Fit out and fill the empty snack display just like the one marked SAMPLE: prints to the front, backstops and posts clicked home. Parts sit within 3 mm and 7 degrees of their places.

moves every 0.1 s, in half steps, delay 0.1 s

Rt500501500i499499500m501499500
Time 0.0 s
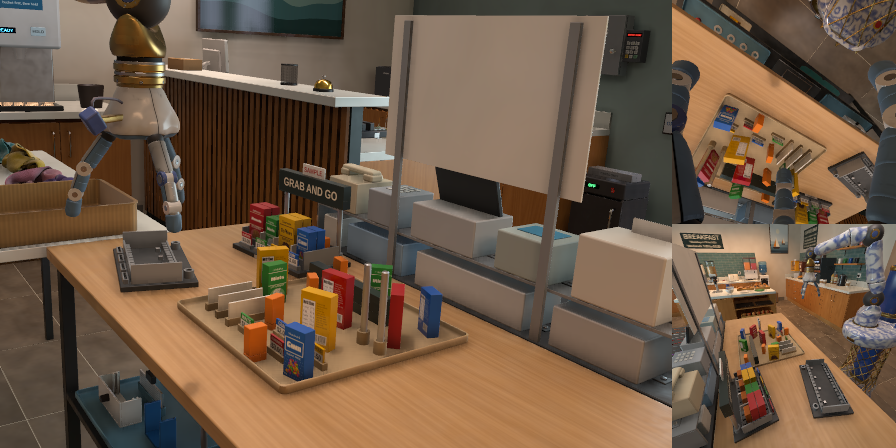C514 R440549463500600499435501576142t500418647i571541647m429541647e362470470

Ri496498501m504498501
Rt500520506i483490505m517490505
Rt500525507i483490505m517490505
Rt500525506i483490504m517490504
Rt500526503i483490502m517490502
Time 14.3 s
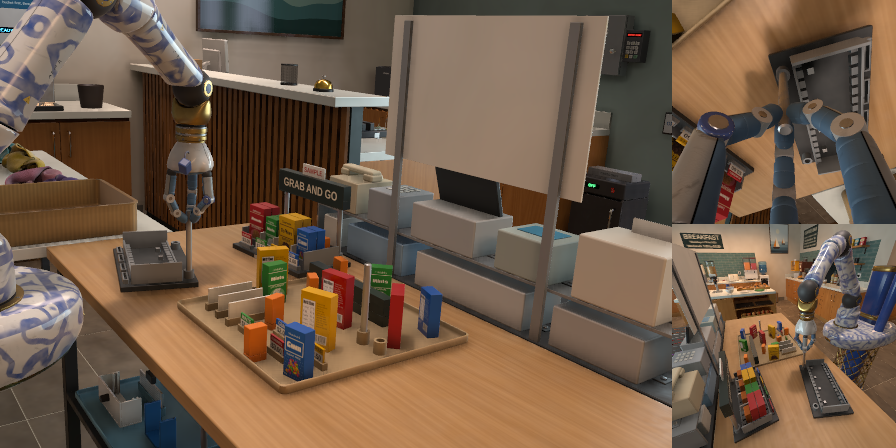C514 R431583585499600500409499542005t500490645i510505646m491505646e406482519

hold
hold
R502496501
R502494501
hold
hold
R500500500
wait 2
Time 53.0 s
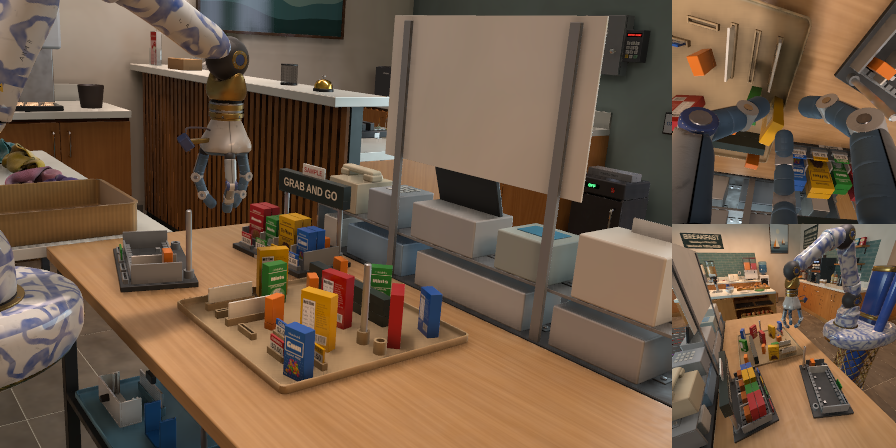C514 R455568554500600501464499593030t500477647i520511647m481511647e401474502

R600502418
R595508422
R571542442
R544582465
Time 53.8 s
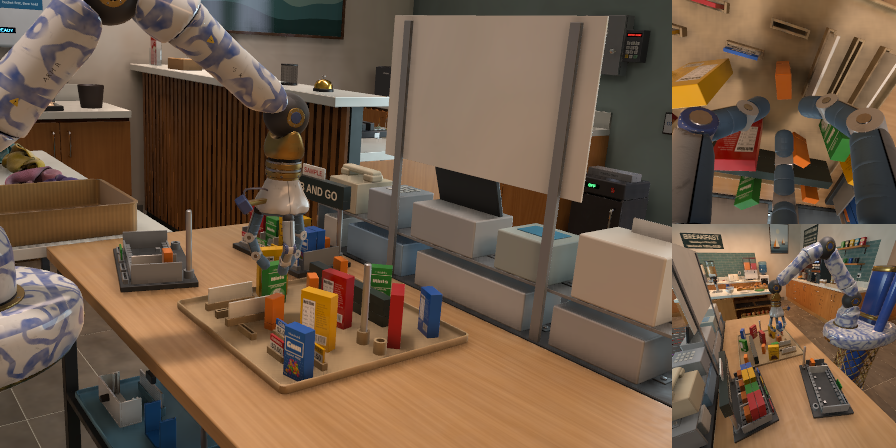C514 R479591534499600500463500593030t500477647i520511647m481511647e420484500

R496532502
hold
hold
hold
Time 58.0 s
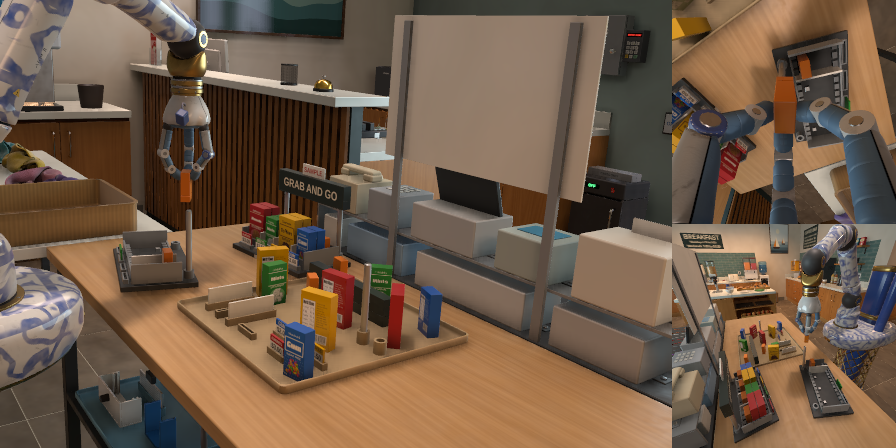C514 R428561585501600499407501536015t500485646i514509646m487507645e400477513

R446596553500476500500
R468622532502486501500
R485624514502494501500
R493600503503498499500
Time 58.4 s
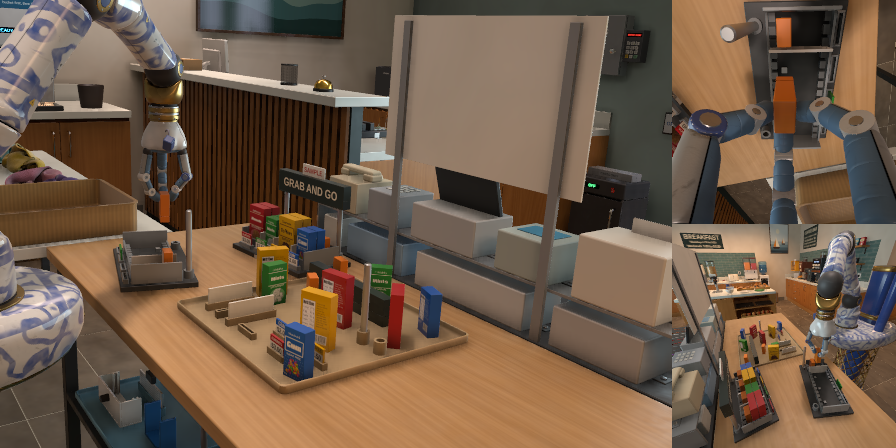C514 R416579597501600498402501518015t500485646i514509646m488507645e403484526

R498572499
R502536497
R502512497
hold
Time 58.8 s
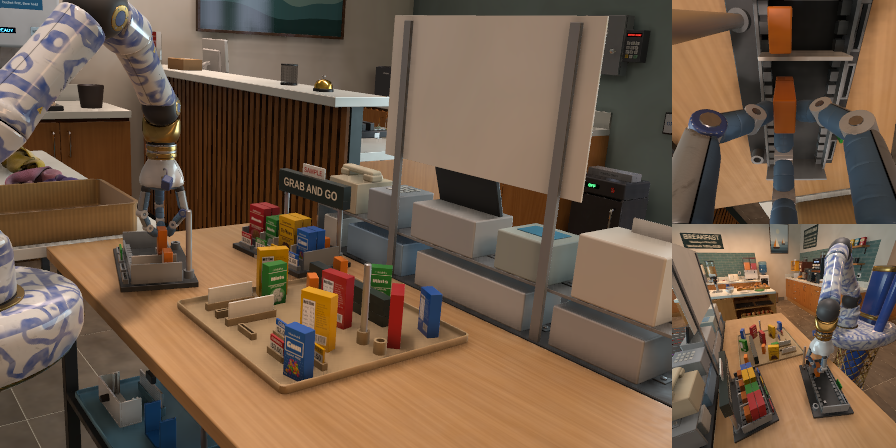C514 R415595598501600499401501517015t500485646i514509646m488507645e406490531

hold
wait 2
R502502501
R502506501498500499500
R502508501
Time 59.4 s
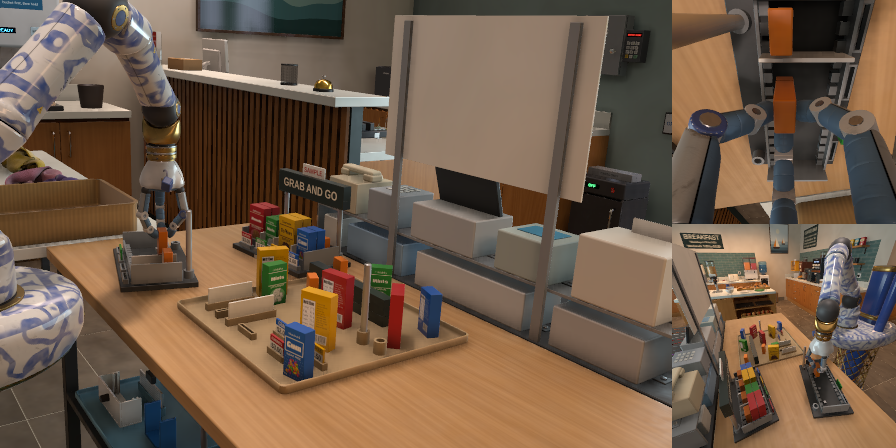C514 R415595598501600499401501517015t500485646i514509646m488507645e406490531

R500510500498500499500i478483484m521489486
R500510500
R501510503498498499500
R501508503
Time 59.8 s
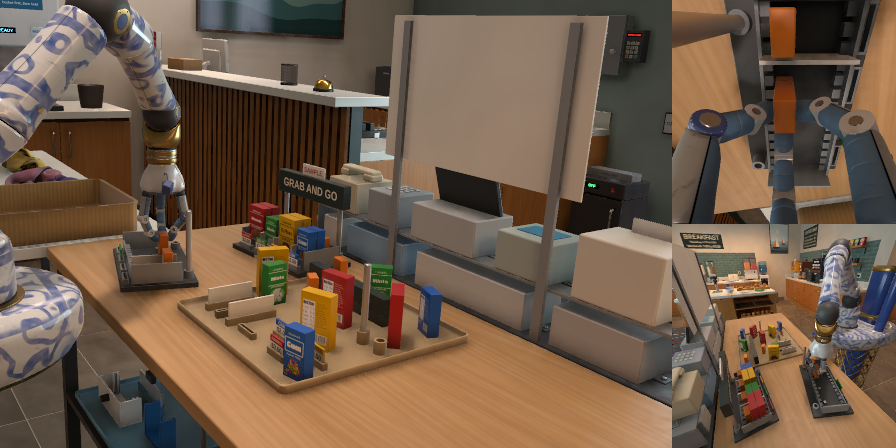C514 R415597598502600498401502517015t500485646i514508646m488507645e407491532

R500508500498500499500
R500506500
R500504500
R500504500
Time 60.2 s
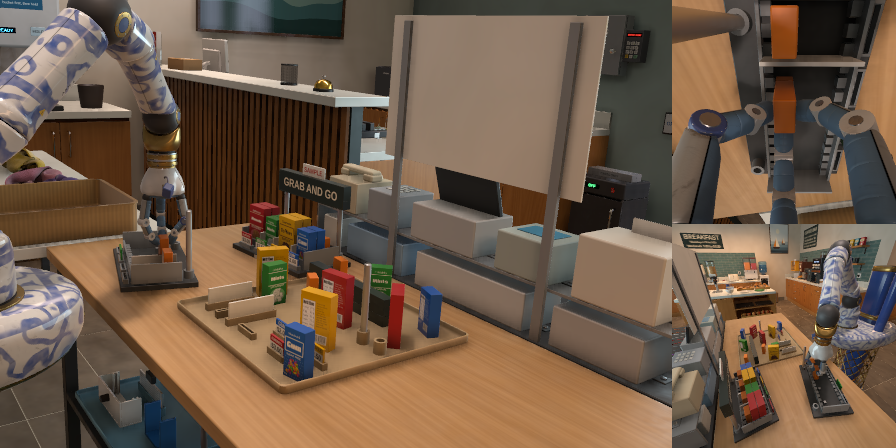C514 R415599599502600497401503516015t500485646i514508646m488507645e407492534

R501506498
R500508500
R500508500
R500510500
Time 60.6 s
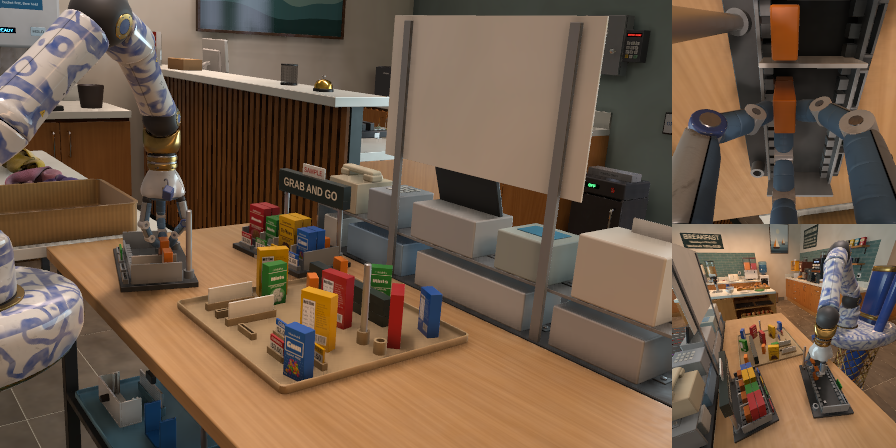C514 R415600599502600497401503516015t500485646i514508646m488507645e407493534

R500510500t500519489
R500508500
R500500500
hold
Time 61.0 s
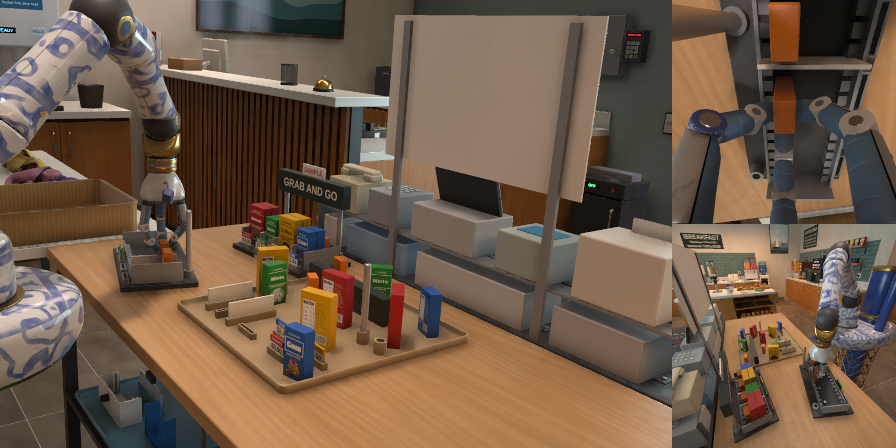C514 R415601599502600497401503516015t500485645i514508645m488507645e407493535

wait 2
Ri478483483m520488487
hold
R501502498t501520488i477482482m521488486
R501510498
R502516501i476482482
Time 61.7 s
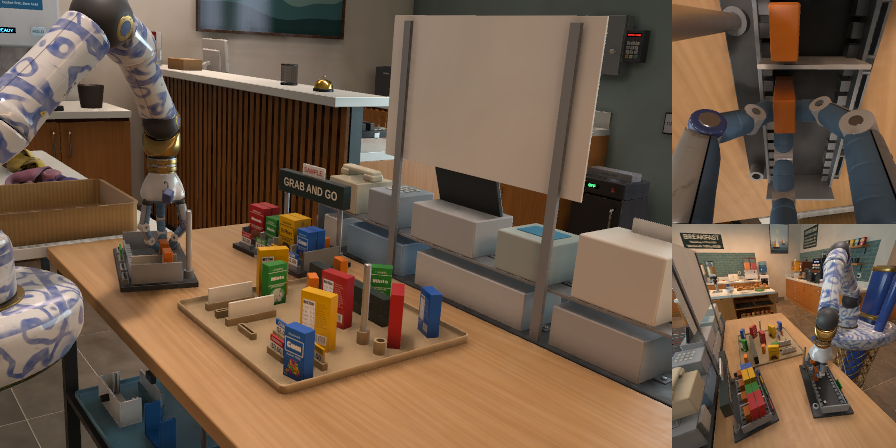C514 R415601599502600497401503516015t500485646i515508645m488507645e407493535

R500522500t501521488i476482481m522487485
R501526498t501523486i474481479m524486483
Ri471484479m527485479
R501516498
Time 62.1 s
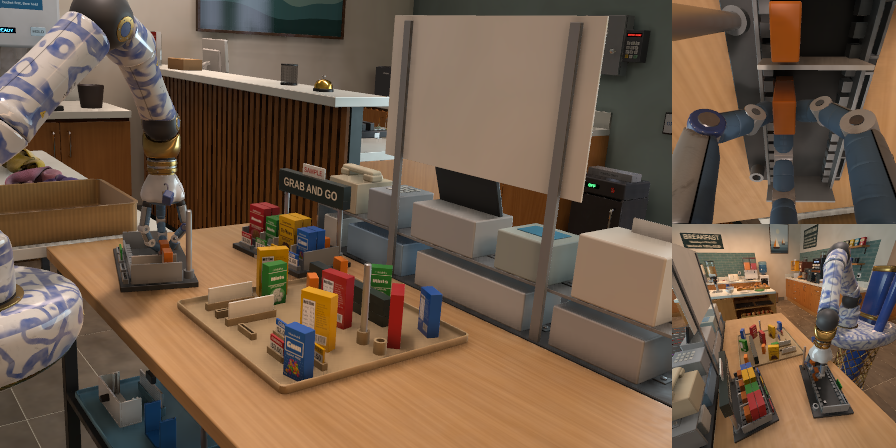C514 R415602599503600498401503516014t500485645i514508644m488506644e407494535

R501502498
R500496500
R500496500
hold
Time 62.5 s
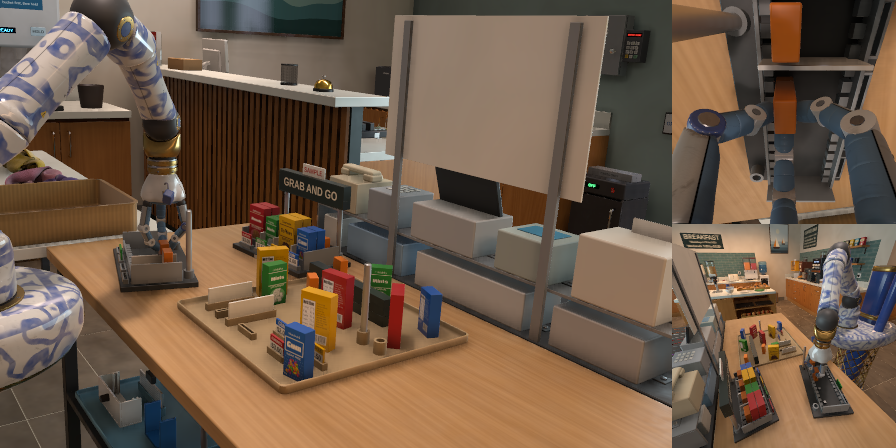C514 R415602599502600497401503516014t500485645i514509645m488507644e407493535

hold
Rt500513494i483490490m516491490
Rt500501499i498499499m502499499
Rt500499500i501500500m499500500
Rt500499500i501501500m499501500
Rt500499499
Rm500500499
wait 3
R500472500i500500499
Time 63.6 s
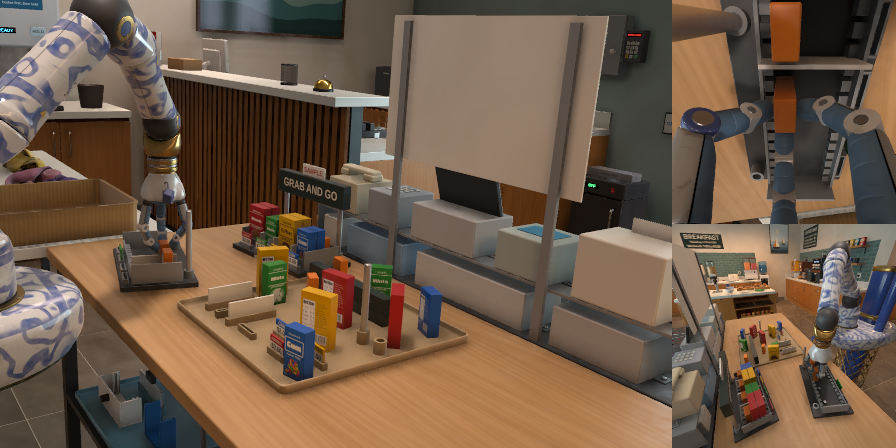C514 R415601599502600497401503516020t500482645i517510646m486508645e407493535

R501442498
R508410491500504500500i500499499
R516392484499510502500t500499501i501500501m497502501
R532388468499518502500t500498502m496502502
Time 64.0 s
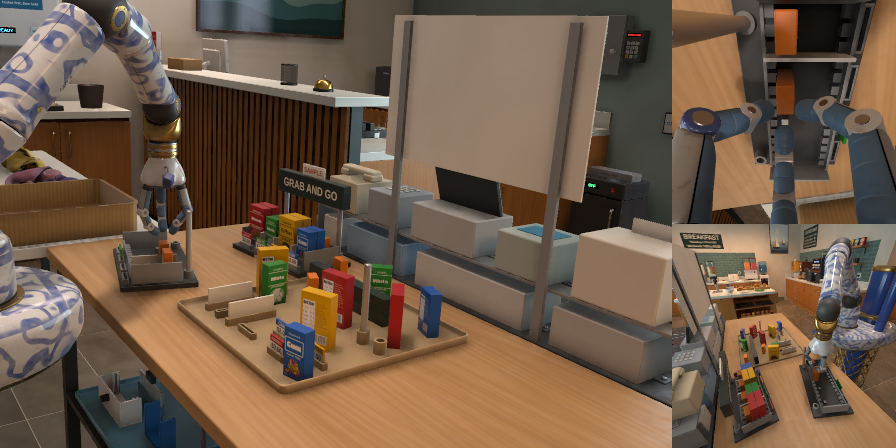C514 R416591598502600497402503517020t500482644i517510645m486508644e405488530

R548400451502526501500t500497502i502501502m496502502
R567422432502536501500m497502501
R576448419501542503500m498501501
R583474411501546503500t500499500
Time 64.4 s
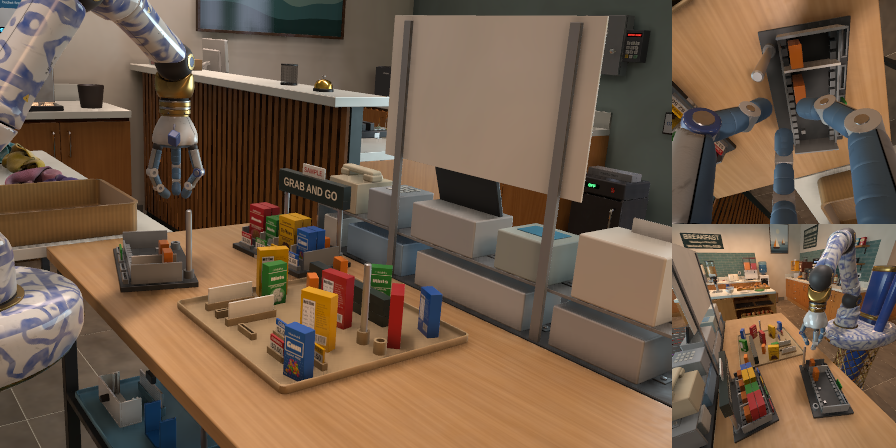C514 R423572590502600498405502532025t500480646i518511646m483510646e402479517

R588494408500548500500
R586518411500548500500t500499500
R578542415500544500500
R567568427500538500500
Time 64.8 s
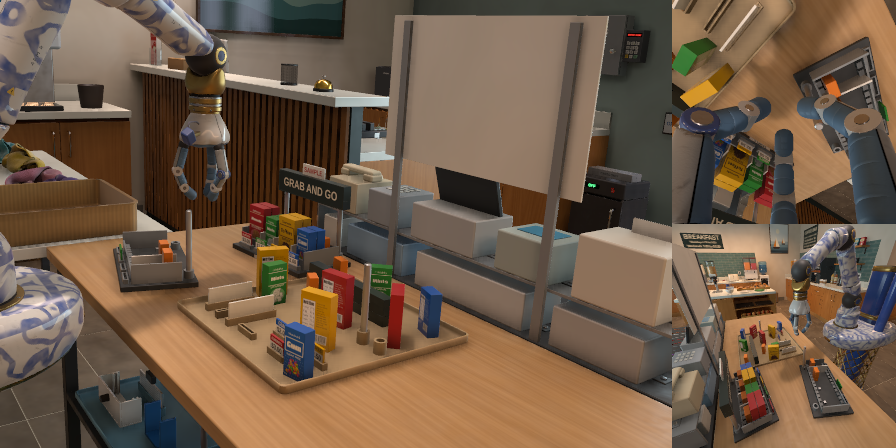C514 R443568569500600499424500565028t500478646i519511647m481511647e402475507

R555590441500530500500
R537606460498520499500
R521608476499512497500
R507588490
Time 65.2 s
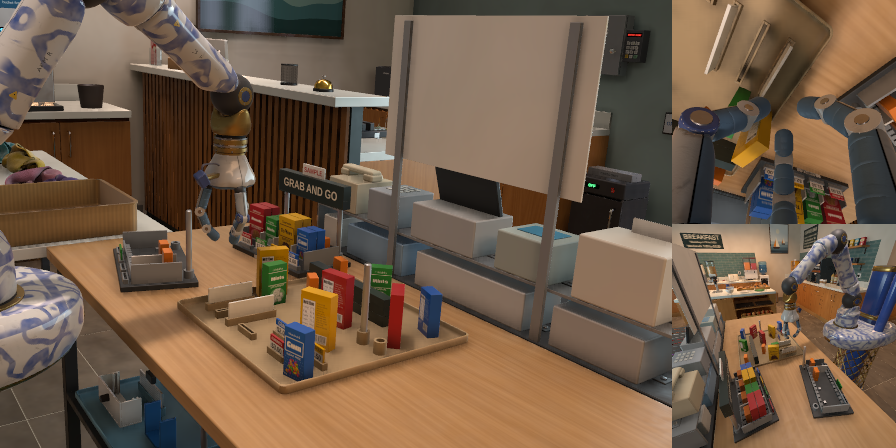C514 R455586557499600500440500580028t500478647i519511647m481511647e411479507

R501562496501502498500
R498532499
hold
hold
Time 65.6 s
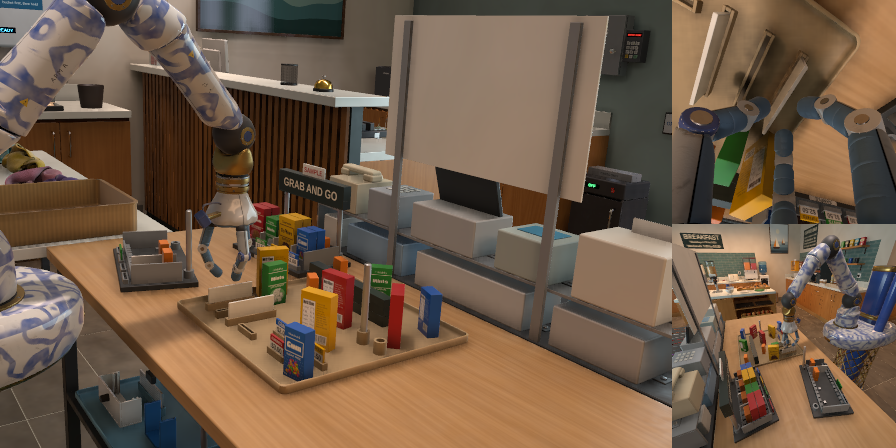C514 R456600555500600500442500582028t500478647i519511647m481511647e416484510

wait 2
Rt500503500i498499500m502499500
hold
Rm502499500
hold
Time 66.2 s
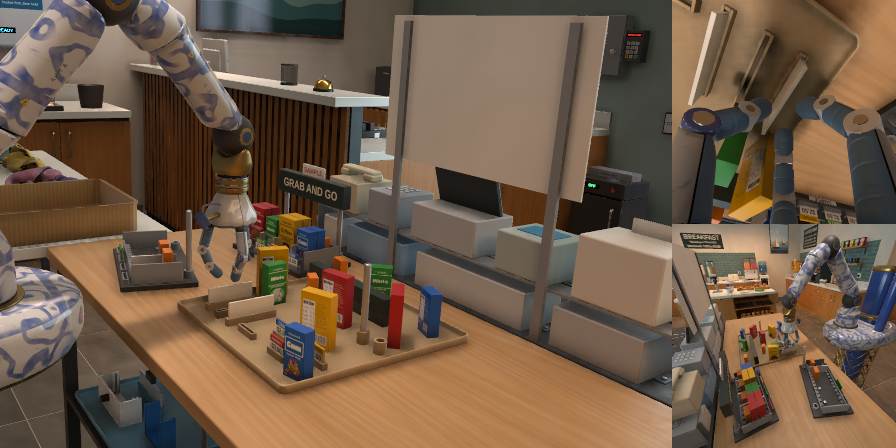C514 R456600555500600500442500582025t500480647i518510647m482510647e416484510

hold
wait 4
R500518500
R502534501500498500500
R502534501
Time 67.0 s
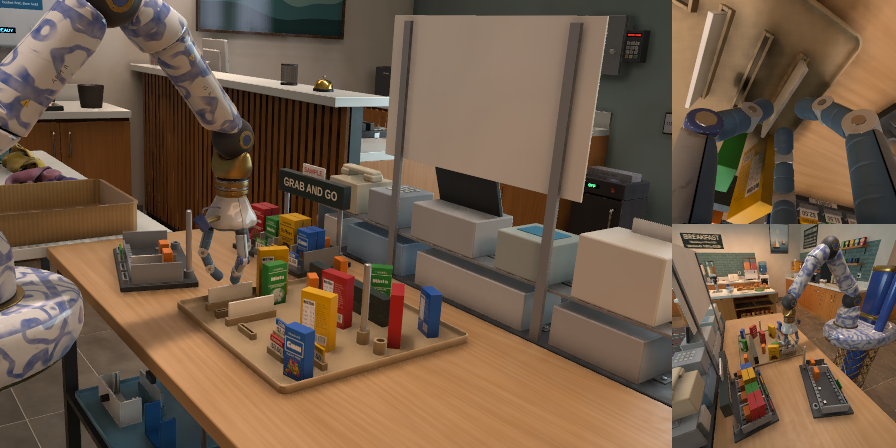C514 R456602555500600500442500582023t500481646i517510647m483510647e417485511

R500524500
R498512499
hold
hold
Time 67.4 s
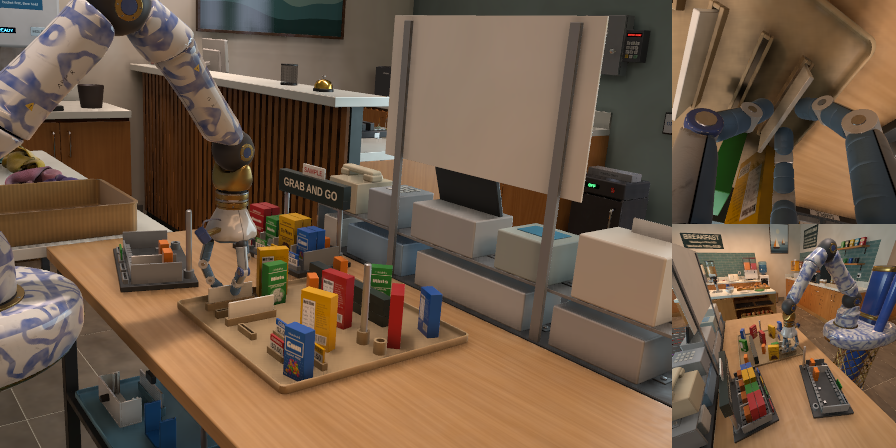C514 R456607555500600500442500581023t500481646i517510647m483510647e419487512

hold
Rt500505500i495497500m505497500
hold
Rt500505500i495497500m505497500
Rt500505500i495497500m505497500
Rt500505500i495497500m505497500
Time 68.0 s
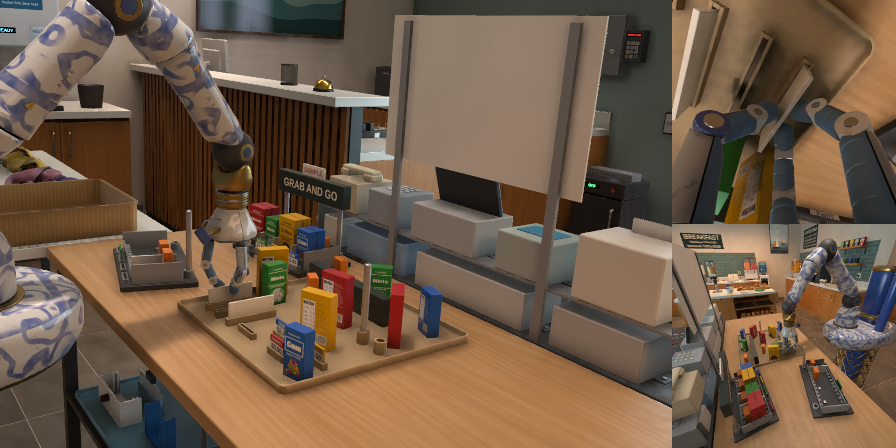C514 R456607556500600500442500581013t500486647i513507647m487507647e419487512

Rt500505500i495497500m505497500
Rt500500499i494497499m501499499
Rt500502499i496497499m502498499
Rt500511494i487491491m514491491
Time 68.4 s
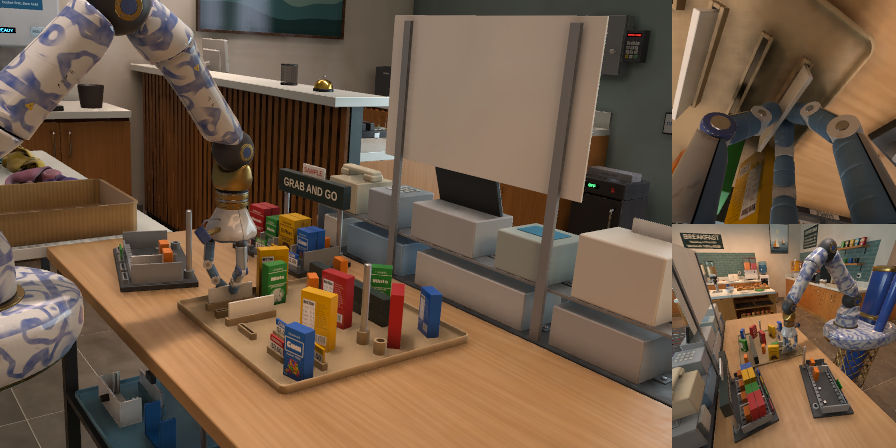C514 R456607556500600500442500581006t500488647i508505648m491506647e419487512

Rt500522488i478486482m525485482
Rt500528482i471482473m530482473
Rm528482475
hold
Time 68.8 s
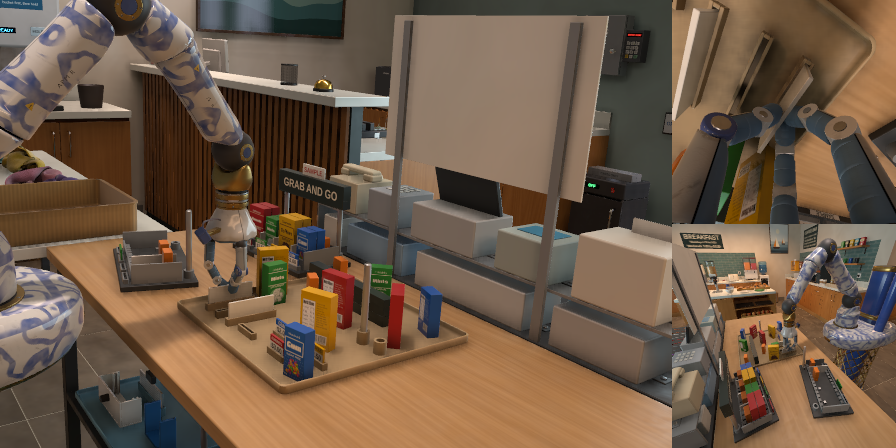C514 R456607555500600500442500581000t500491646i505504646m495504646e419487512

Ri473482475m528482474
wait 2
R500472500
R499440502
R495406507
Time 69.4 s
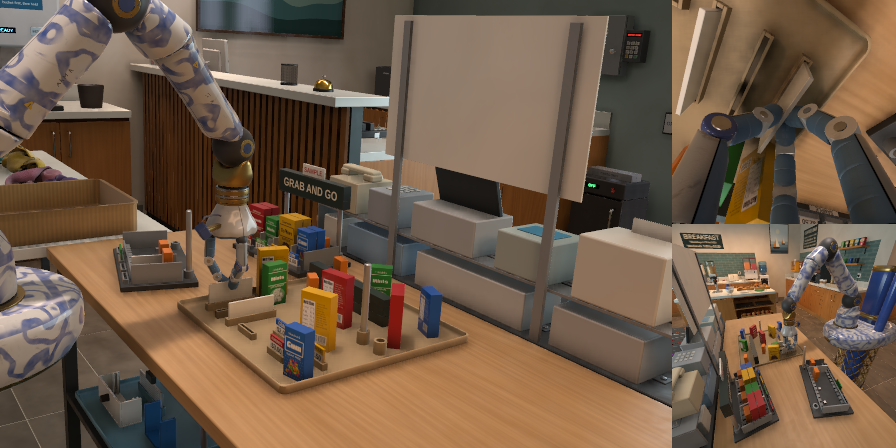C514 R456603556500600500442500581000t500491646i505504646m495504646e418486512

R490388510500502500500i474481475
R480380522499504502500
R466382535499506502500
R449396552501508503500
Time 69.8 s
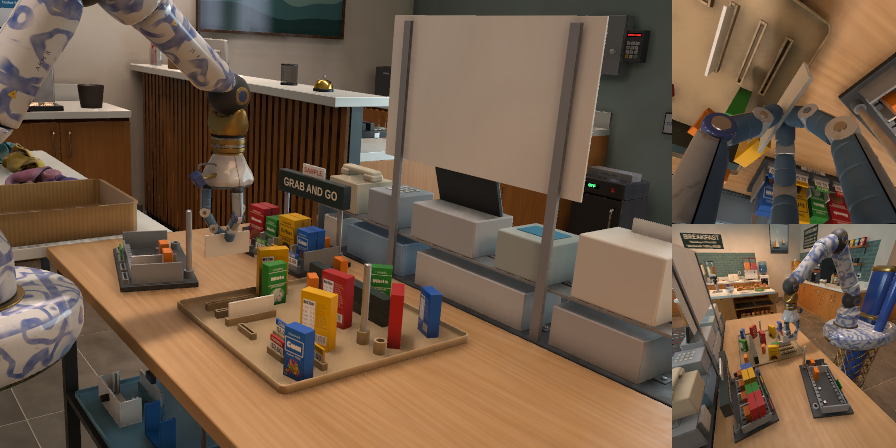C514 R453580559501600500443500582000t500491646i505504646m495504645e408478506

R436414565502510501500
R422440578500512500500
R414462586499514502500
R410484591501514503500
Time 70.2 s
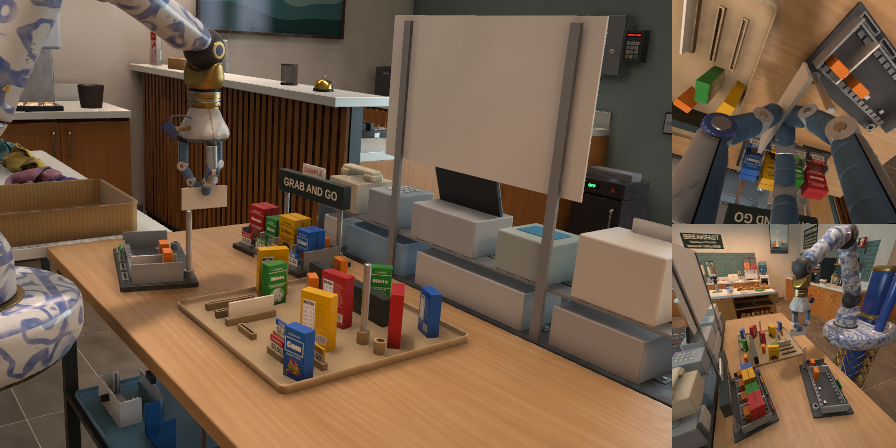C514 R438564573501600501450500587000t500491646i505504646m495504645e399474507

R410502591502514501500
R411524587502514501500
R414542582502512501500i475480475
R427568571502512501500
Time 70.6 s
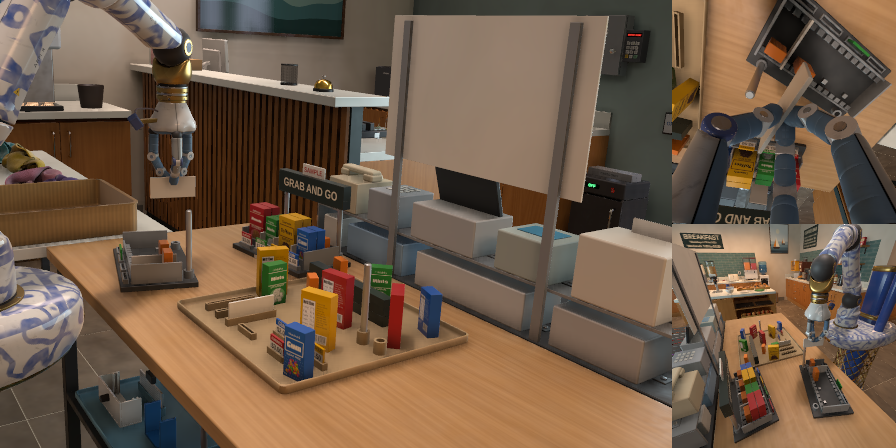C514 R420566592500600501459499591000t500491646i505504646m495504645e397477517

R440588558503510499500
R458606539503506499500
R474610523503504499500
R490590508
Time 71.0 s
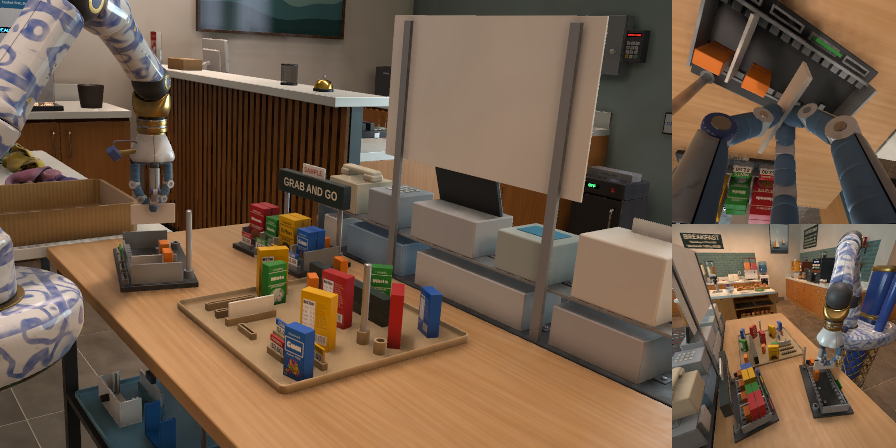C514 R408585603500600501465499594000t500491646i505504646m495504645e397484530

R497564501
R499532497
R501512498
hold
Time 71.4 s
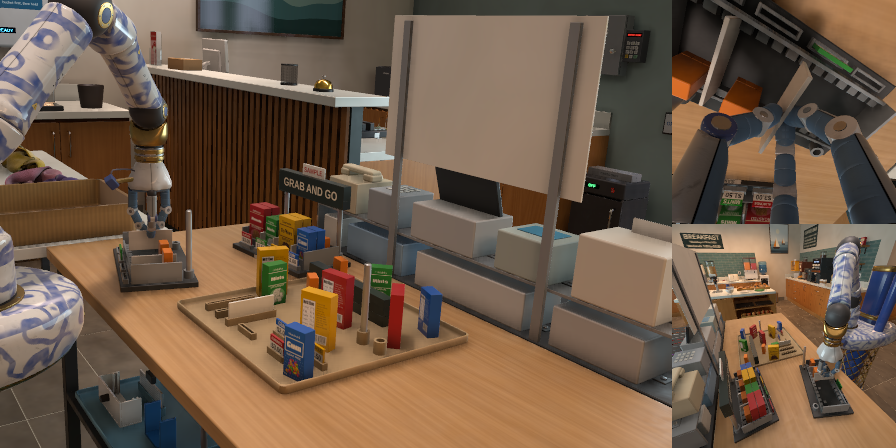C514 R407597604500600502466498594000t500491646i505504646m495504645e399490536

Rt499526482i475479476
hold
hold
R500502500
R500506500496502499500
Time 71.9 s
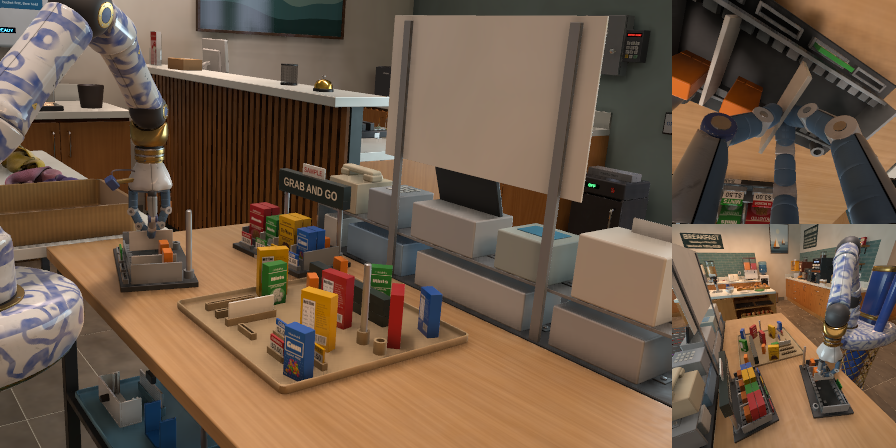C514 R407597604500600502465498594000t500491646i505504646m495504645e399490536

R500508500494502498500
R499510502496502499500t499526483i476479477
R498510499497502501500t499526483
R498510499t499526483
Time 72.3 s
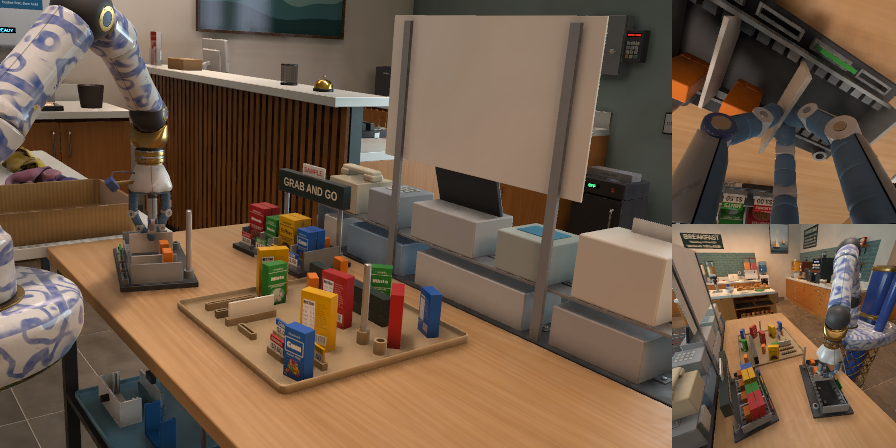C514 R407598604501600499466501594000t500491646i505504646m495504645e399491538

R498508499t499526483
R498506499t499526483
R498504499t499526483m528481474
R500504500t499526483
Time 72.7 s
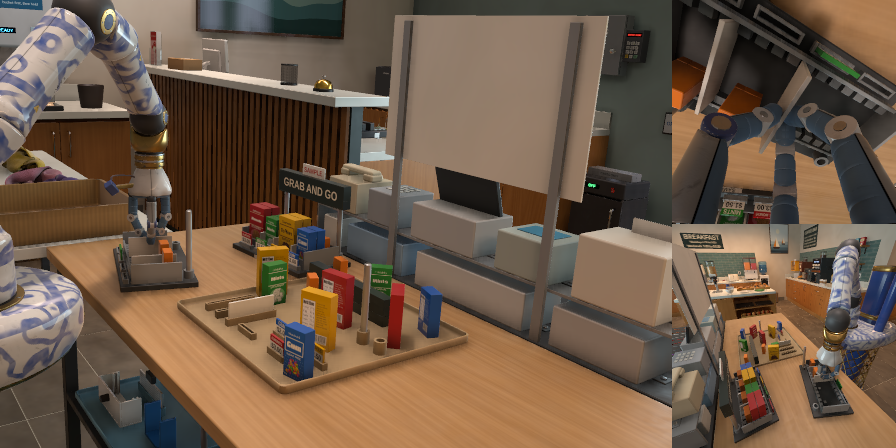C514 R407600604501600499467501594000t500491646i506504646m495504645e399492539

R500504500t499526482i477479477m528481473
R500504500t499526482
R500504500t499526482
R500504500t499526482
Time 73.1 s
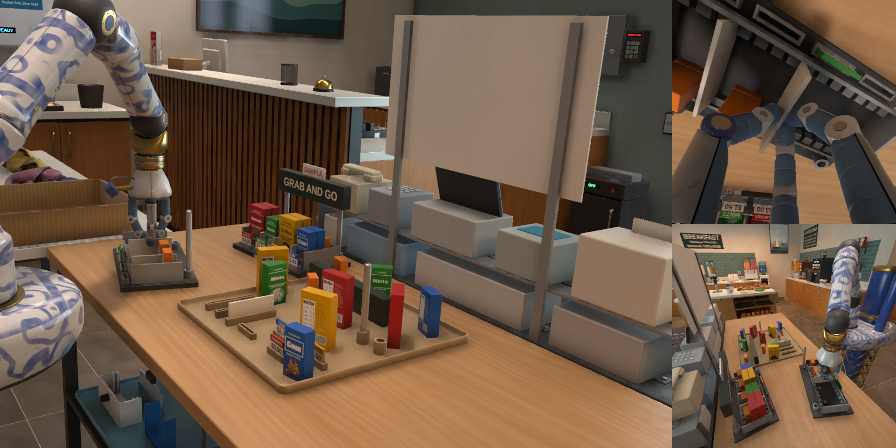C514 R407601604501600499467501594000t500490646i506504646m495504645e399492539

R500504500t499526482
R500506500t499526483i477479478
R500506500t499526483
R501508498t499526483
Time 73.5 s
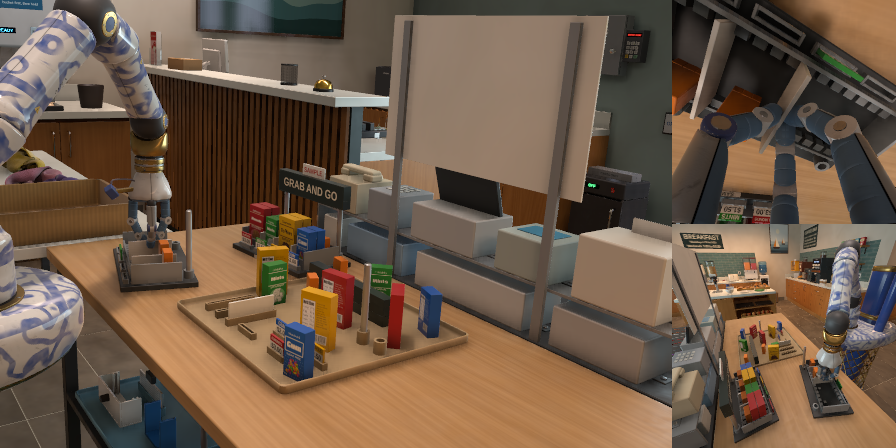C514 R407602604501600499467501594000t500490646i506504646m495504645e399493539

R501510498t499526483
R501510498t499526482
R500508500t499526482i478479478
Rt499526482
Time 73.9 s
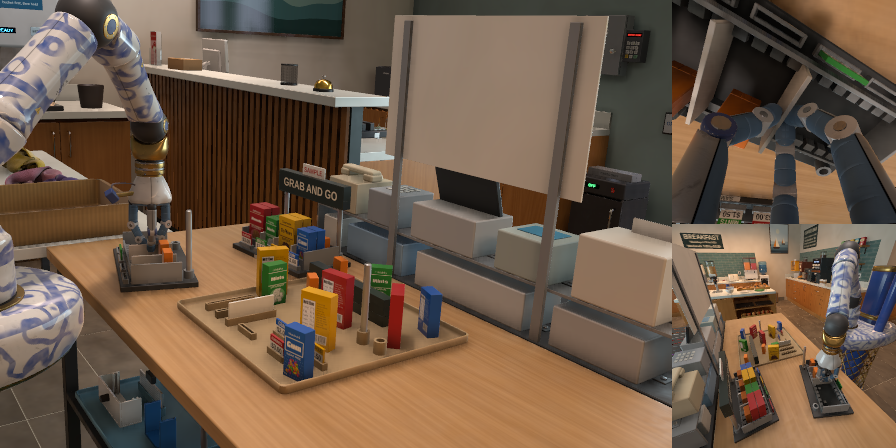C514 R407604604501600499467501594000t500490646i506504646m495504645e399494540

Rt499526482m528480472
Rt499526482
Rt499526483i478479479
Rt499514492i488489491m516489488
Rt500501500i499500500m501500500
Rt500499500i501500500m499500500
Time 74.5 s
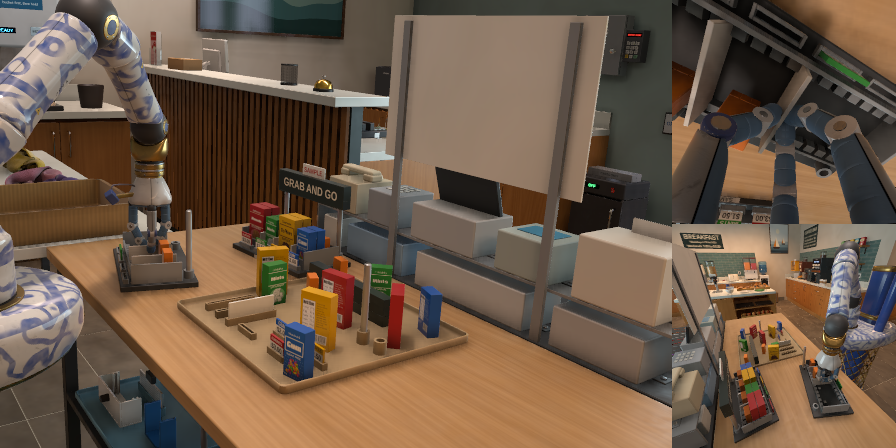C514 R407605604501600499467501594000t500490646i506504646m495504645e399494540

Rt500499500i501501500m499501500
Rt500498499i502500499m499500499
Rt500498499i502501499m498501499
Rt500493499i507503500m493503500
Rt500493500m492503501
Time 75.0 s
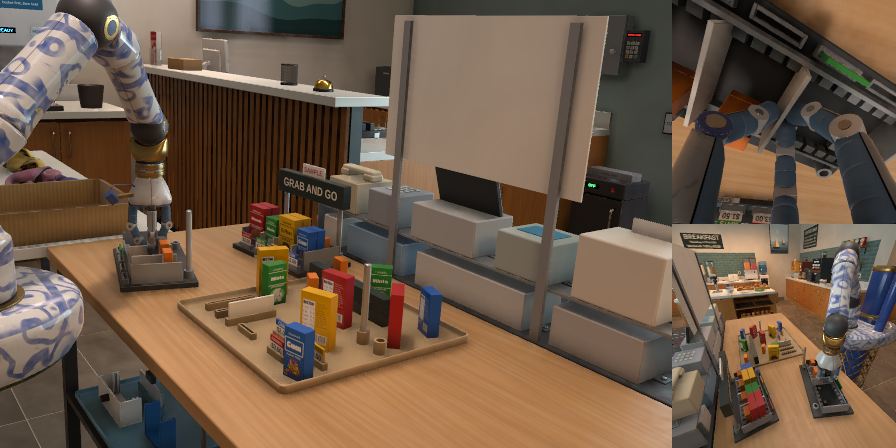C514 R407605604501600499467501594006t500487646i508506646m493506646e399494540

Rt500496500
Rt500500501
Ri502501500
Rm499500500
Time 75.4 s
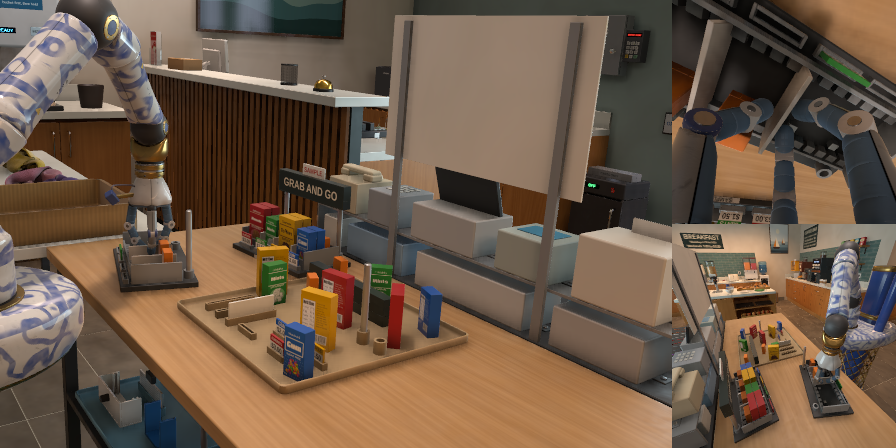C514 R407605604501600499467501594019t500481646i514508647m486509646e399494540

hold
hold
hold
hold
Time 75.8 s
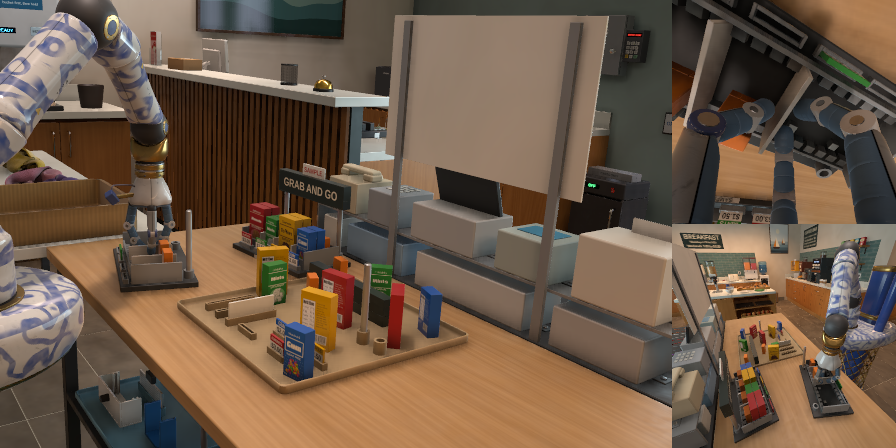C514 R407605604501600499467501594020t500482647i516509646m485509646e399494540

R500494500
R501470498
R503440495500502500500
R511410484500506500500
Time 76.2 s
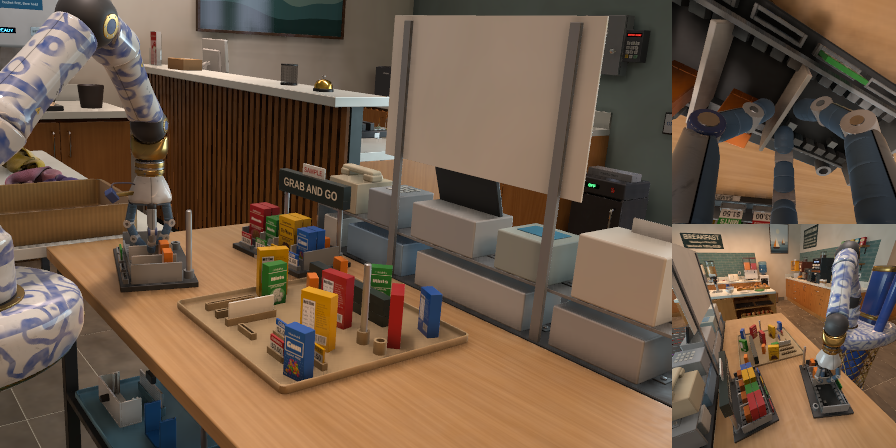C514 R407603604501600499467501594020t500482647i516509646m485509646e399493539

R524394468500512500500
R545396446500520500500
R558410426499528502500
R569430411499532502500
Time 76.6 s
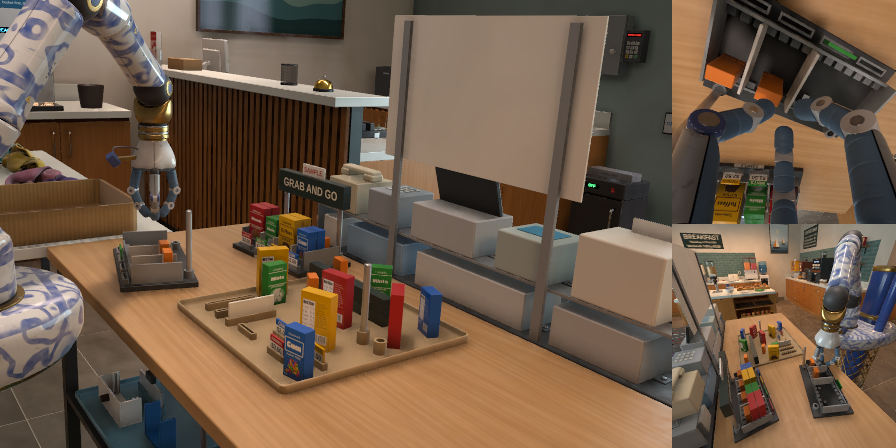C514 R411585599501600500473501596020t500482647i516509646m485509646e397483527

R576448404499534502500
R579462399497536501500
R580474398497538501500
R583482394497540501500
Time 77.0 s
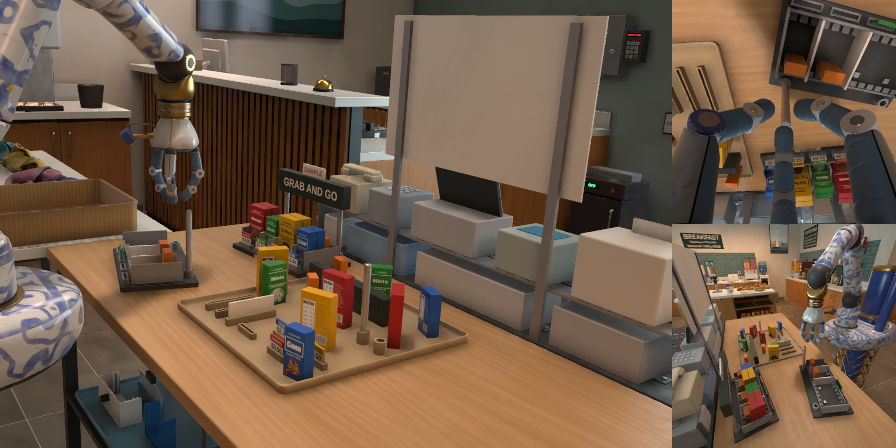C514 R427571577500600500499500600020t500482647i516509646m485509646e395474512

R582488391500540500500
R581494393500538500500
R581498393498538499500
R582502396498538499500
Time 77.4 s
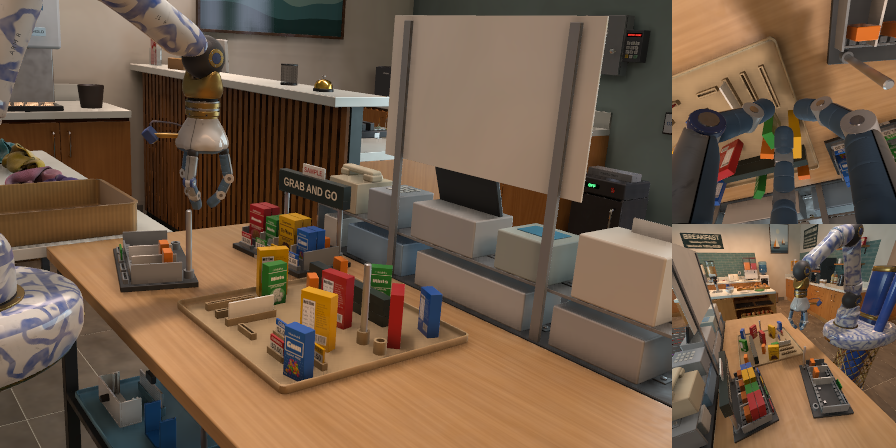C514 R444568555500600500527500596020t500482647i516509646m485509646e394471502

R580508398498538499500
R580514395498536499500
R581520393498536499500
R578530398498536499500
